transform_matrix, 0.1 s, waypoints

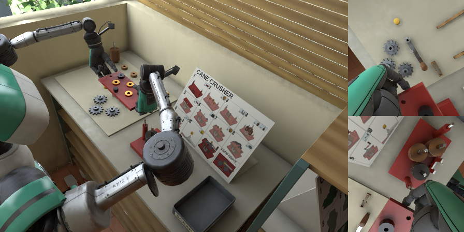R 562 14 214, 20 79 -58, -11 -57 -81, 49, tips 7 -15 121, 21 61 126, 5 37 68, -13 62 123, -18 34 63. L 587 224 215, 2 -82 -57, -2 -57 82, 49, tips 7 15 121, 21 -61 126, 6 -37 69, -12 -62 123, -19 -34 62. Base. Camera 47 -529 846, 59 43 -68, 66 -75 9
right matrix: 0.975 -0.107 0.197 0.562 -0.222 -0.572 0.790 0.014 0.028 -0.813 -0.581 0.214; gripper: 0.049; thumb: 0.007 -0.015 0.121; index: 0.021 0.061 0.126; middle: 0.005 0.037 0.068; ring: -0.013 0.062 0.123; little: -0.018 0.034 0.063
left matrix: 1.000 -0.016 0.016 0.587 0.004 -0.575 -0.818 0.224 0.023 0.818 -0.575 0.215; gripper: 0.049; thumb: 0.007 0.015 0.121; index: 0.021 -0.061 0.126; middle: 0.006 -0.037 0.069; ring: -0.012 -0.062 0.123; little: -0.019 -0.034 0.062
base: 0.000 0.000 0.000

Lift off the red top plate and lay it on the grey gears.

right matrix: 0.975 -0.108 0.196 0.565 -0.222 -0.576 0.787 0.069 0.028 -0.811 -0.585 0.215; gripper: 0.047; index: 0.021 0.057 0.125; ring: -0.013 0.058 0.121; little: -0.018 0.033 0.064
left matrix: 1.000 -0.020 0.006 0.589 -0.006 -0.584 -0.812 0.280 0.020 0.812 -0.584 0.216; gripper: 0.047; index: 0.021 -0.058 0.125; middle: 0.006 -0.036 0.069; ring: -0.012 -0.059 0.122; little: -0.018 -0.033 0.063
base: 0.000 0.000 0.001
